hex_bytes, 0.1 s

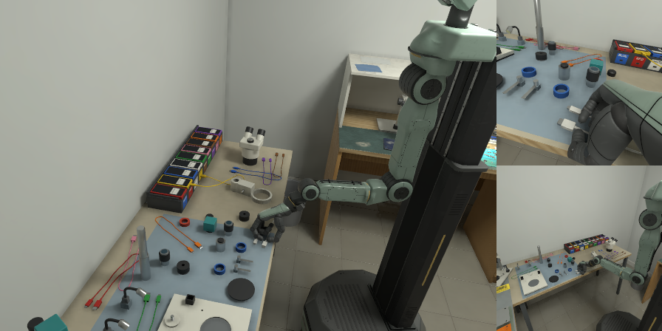R 127 987 1078, -12 89 -44, -96 0 27, 5, tips 22 39 129, 24 74 130, 8 53 90, -13 48 80. Base. Camera 1745, 3 52 86, 100 -6 0

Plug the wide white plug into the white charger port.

800800800800800800F3F800800800800800800800800800800800800800800800
